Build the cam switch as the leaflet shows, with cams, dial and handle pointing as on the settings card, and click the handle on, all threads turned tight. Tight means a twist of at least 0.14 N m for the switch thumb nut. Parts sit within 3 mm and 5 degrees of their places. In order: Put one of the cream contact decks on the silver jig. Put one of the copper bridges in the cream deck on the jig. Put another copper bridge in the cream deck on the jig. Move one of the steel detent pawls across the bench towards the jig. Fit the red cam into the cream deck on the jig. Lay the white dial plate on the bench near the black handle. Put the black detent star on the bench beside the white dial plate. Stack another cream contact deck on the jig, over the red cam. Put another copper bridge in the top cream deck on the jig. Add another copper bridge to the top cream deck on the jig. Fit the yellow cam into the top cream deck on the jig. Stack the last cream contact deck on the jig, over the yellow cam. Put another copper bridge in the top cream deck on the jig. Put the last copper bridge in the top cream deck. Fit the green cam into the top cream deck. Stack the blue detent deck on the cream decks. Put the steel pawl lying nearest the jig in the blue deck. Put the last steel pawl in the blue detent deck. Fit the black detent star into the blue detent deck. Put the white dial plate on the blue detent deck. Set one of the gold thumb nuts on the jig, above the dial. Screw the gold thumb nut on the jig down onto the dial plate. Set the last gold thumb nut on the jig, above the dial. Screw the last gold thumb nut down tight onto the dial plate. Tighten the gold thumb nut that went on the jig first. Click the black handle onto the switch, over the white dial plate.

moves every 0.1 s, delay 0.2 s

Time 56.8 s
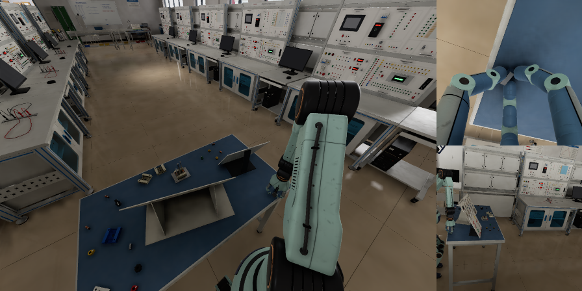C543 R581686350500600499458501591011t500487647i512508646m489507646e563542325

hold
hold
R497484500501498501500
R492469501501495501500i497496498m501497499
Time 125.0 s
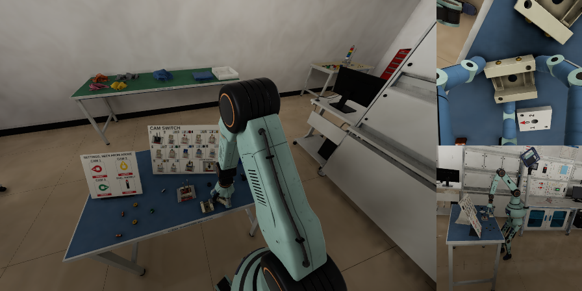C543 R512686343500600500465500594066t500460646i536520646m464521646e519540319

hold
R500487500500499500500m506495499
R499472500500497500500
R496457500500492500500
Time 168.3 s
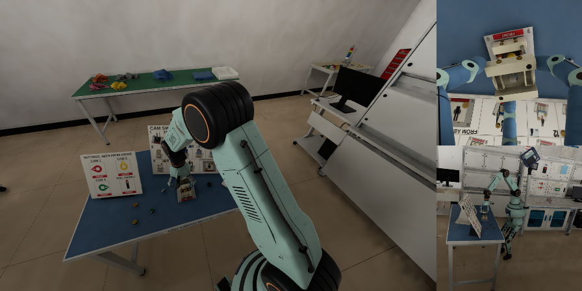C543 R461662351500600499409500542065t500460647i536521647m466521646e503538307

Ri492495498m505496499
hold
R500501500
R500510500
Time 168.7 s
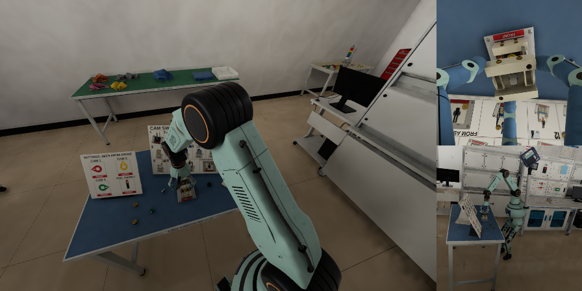C543 R461663351500600499409500542065t500460647i536521647m466520646e503538307

R500520500
R500525500
R500524500
R500515500
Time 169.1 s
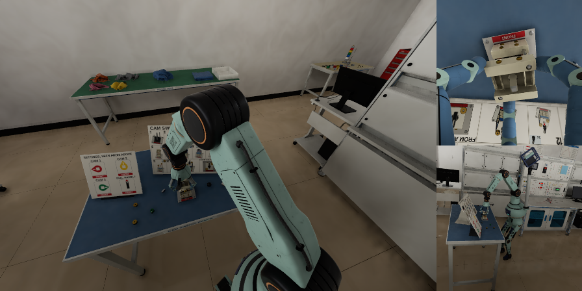C543 R461669351500600499409501542065t500460647i536521646m465520647e500542310

R500507500t500505499i495496499m504498499
Rt500502500i498499500m501499500
Rt500499500i501501500m499501500
R500500500t500497500i503501500m497501500
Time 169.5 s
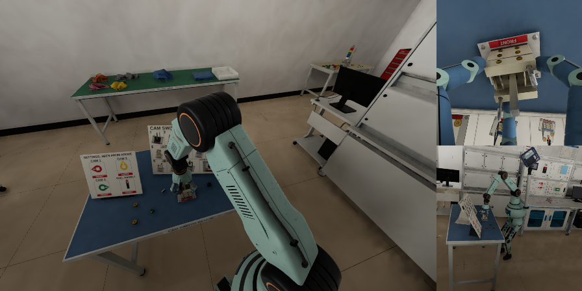C543 R461674351500600499409500542065t500460647i536521646m465520647e499544312

Rt500495500i504502500m496502500
Rt500491500i507503500m494504500
Rt500494500i504502500m495503500
Rm497502500
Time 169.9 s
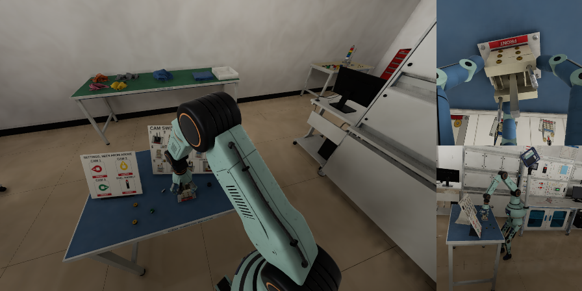C543 R461674351500600499409500542075t500455647i540523647m461522647e499544312

hold
hold
R500486500
R500471500
R500461499
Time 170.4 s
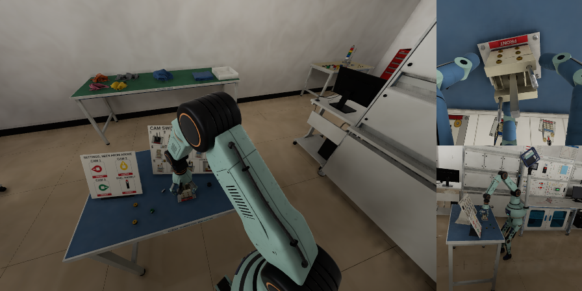C543 R461674351500600499409500542081t500451647i542524647m458524647e500543311

R505460500500502500500t500506500i495497500m505497500
R525469503500509500500t500512500i490494500m510494500
R547483505500516500500t500512500i490494500m510494500
R559492506500522499500t500512500i490494500m511494500
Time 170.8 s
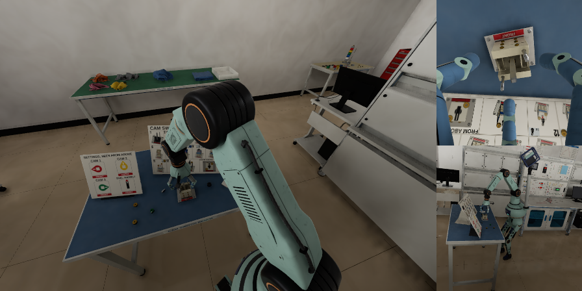C543 R466656352500600500412500547072t500456647i539522647m462522647e508533305

R562497506499525499500t500513500i489494500m511494500
R561500506500527499500t500513500i489494500m511494500
R563501506500530499500t500511500i489494500m511494500
R563501506500531499500i495497500m505497500
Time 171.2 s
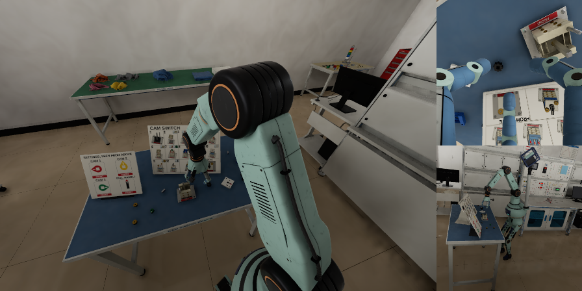C543 R492654354499600500434500576042t500472647i526515647m475515647e520527303

R563500507500532499500i495497500m504497500
R562500507500532499500t500504499i496498499m504498499
R562501506500533499500t500504498i495497498m505497498
R563502506500533499500t500500499i499499500m501500500
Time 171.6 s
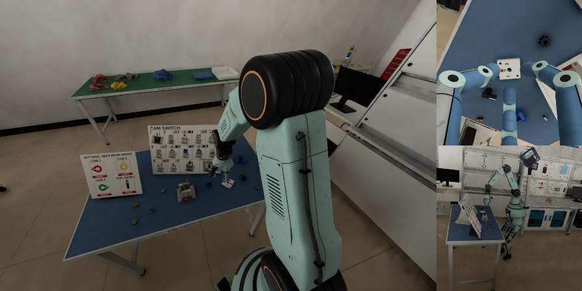C543 R516654357499600499471500596029t500479647i520512647m480511647e531524303

R562505506500531499500t500498500
R560513507501529499500m498501501
R556523507501527499500t500499501
R543537506500524499500
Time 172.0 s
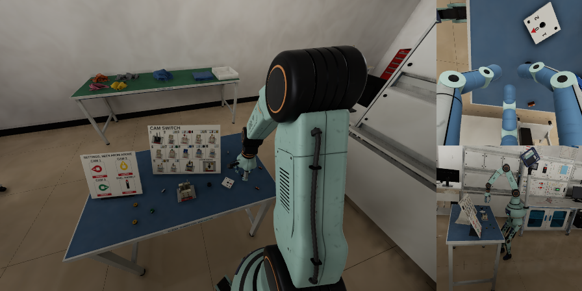C543 R543656359499600500519500598025t500479646i518510646m483510646e541525307

R531547504500522499500
R516543502500515499500
R506532501500508499500
R501518500
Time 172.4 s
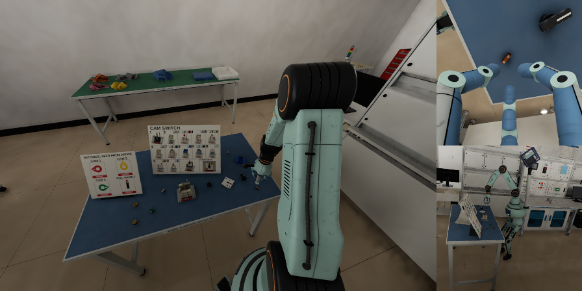C543 R560672361499600500551501586026t500479647i518510647m482511647e549535320

hold
hold
hold
R499507498501501500500
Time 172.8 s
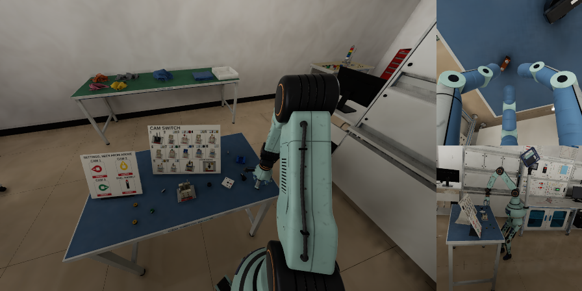C543 R561679361500600500555500583026t500479647i518510647m482511647e549538324

R499513496501503500500
R499515497
R499514499
R500511500
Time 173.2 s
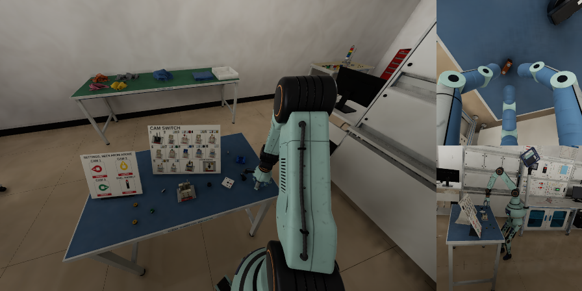C543 R560682360500600501557500582026t500479647i518510647m482511647e550540326

R500506500
hold
R500501500
Rt500505500i495498500m504497500
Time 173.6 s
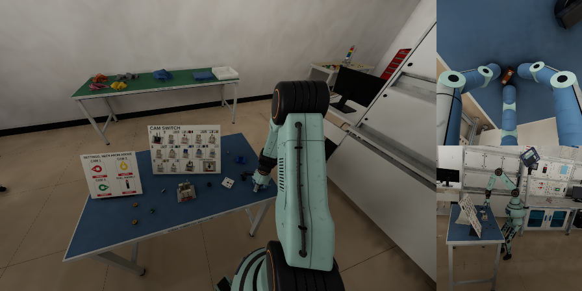C543 R560686360500600501557500582026t500479647i518510647m482511647e550543328

hold
Rt500505500i495498500m504497500
Rt500505500i495497500m505498500
Rt500505500i496497500m505498500
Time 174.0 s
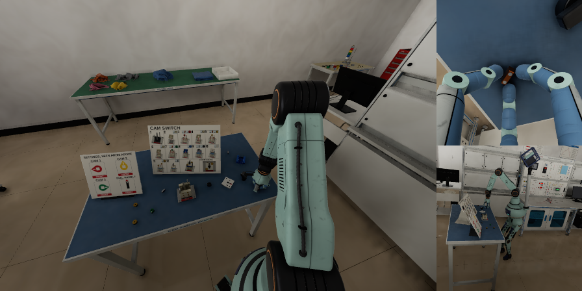C543 R560686360500600501557500582017t500484647i514509647m485508647e550543328

Rt500505500i495497500m505498500
Rt500500499i495497500m501500500
Rt500503498i496497498m504497498
Rt500504498i497497497m504497497
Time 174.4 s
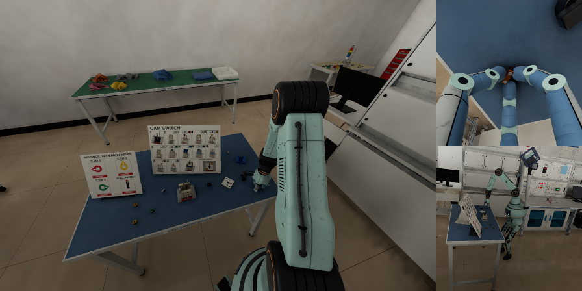C543 R560686360500600501557499582010t500486647i509506647m488507647e550543328

Rt500506498i498498498m505496497
Rt500505499m504497498
Ri499498499m503496498
hold
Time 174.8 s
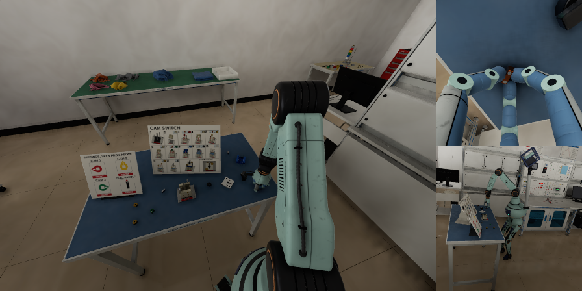C543 R560686360500600501557500582008t500487647i509506646m490507646e550543328

R500499500
R500487500500499499500
R498472500500495499500
R489459499500486500500
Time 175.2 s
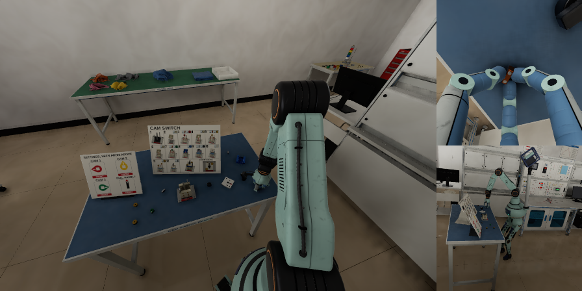C543 R560682360500600501556499583008t500487647i509506646m489507646e549541326

R478452497499476500500
R464458497499468500500
R453468497500464500500
R446477497500461500500
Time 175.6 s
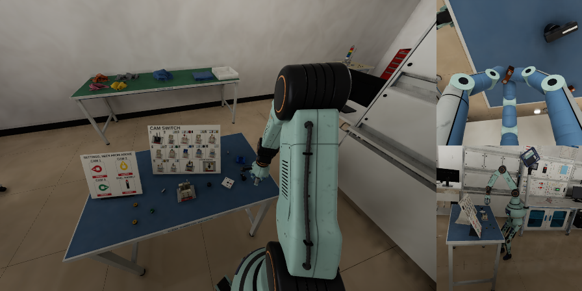C543 R551666359500600501527499596008t500487647i509506646m489507646e543529313

R444485497499460500500
R444490497499459500500t500505497i500497499m502496498
R445494497499459500500
R445497496499459501500
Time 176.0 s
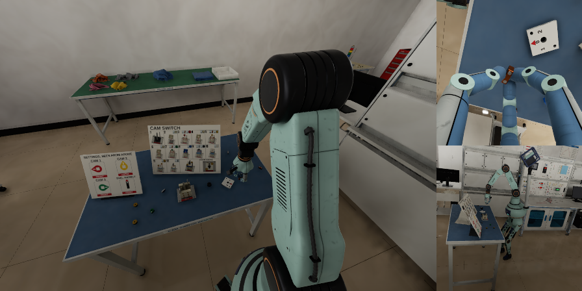C543 R527658358501600501467500594008t500487647i509506646m489507646e533525305

R445499496500459501500
R444500497500459501500
R443500497499460500500
R440500497500460500500
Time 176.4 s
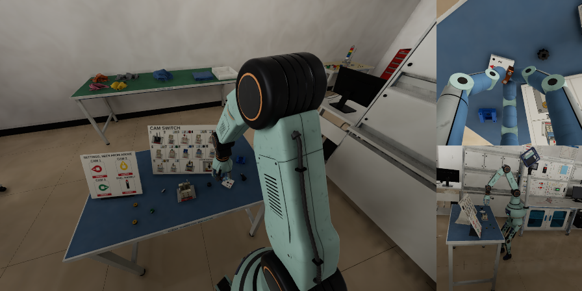C543 R500657356501600500414500551008t500487647i509506646m489507646e524527304

R440500496500461501500
R442501496499465501500
R444501496500470501500
R456502497500479501500
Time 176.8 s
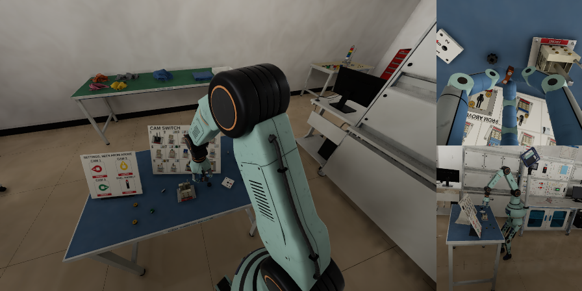C543 R474657354501600500400501498008t500487647i509506646m489507646e512531305

R471502498500488501500
R487502499500494501500
R496500500
hold
